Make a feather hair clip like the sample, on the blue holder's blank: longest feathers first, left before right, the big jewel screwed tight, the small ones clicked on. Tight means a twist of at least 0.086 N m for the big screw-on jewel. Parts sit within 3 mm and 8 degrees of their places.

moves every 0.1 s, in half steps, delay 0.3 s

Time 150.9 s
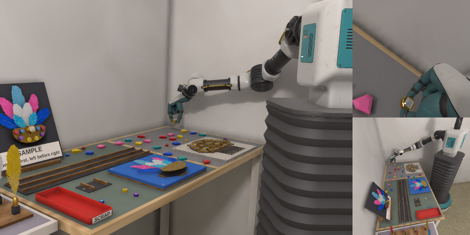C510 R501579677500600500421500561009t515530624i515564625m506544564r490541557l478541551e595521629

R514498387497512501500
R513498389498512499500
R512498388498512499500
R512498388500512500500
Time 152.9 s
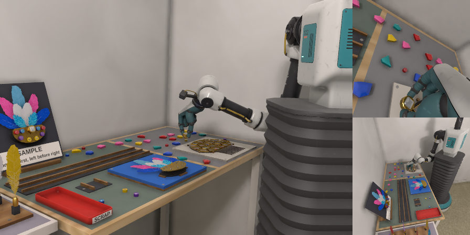C510 R512579596500600500442500582010t515530624i515564625m506545562r490543556l478541551e601560571

hold
hold
hold
B500501501
B500507510
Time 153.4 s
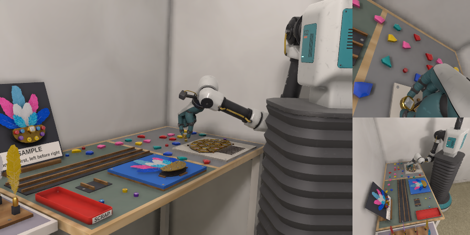C510 R511579596500600500442500582010t515530624i515564625m506545562r490543556l478541551e600560571

B500520525
B500533543
B499543555
B499550563
B499550563
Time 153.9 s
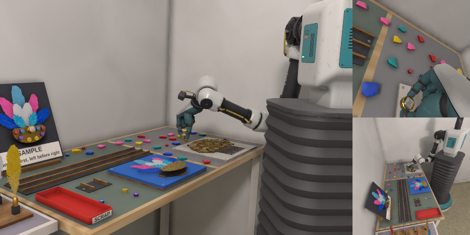C510 R508580587500600499438500579010t515530624i515564625m506545562r490543556l478541551e597560562

B499546559
B499537549
B499526535
B500512517
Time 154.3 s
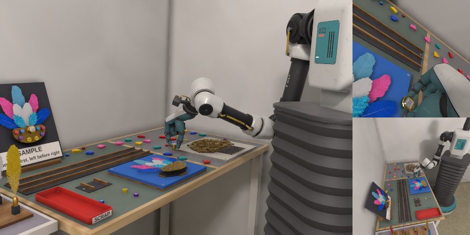C510 R499579542500600500425500566010t515530624i515564625m506545562r490543556l478541551e591560538

hold
hold
hold
hold
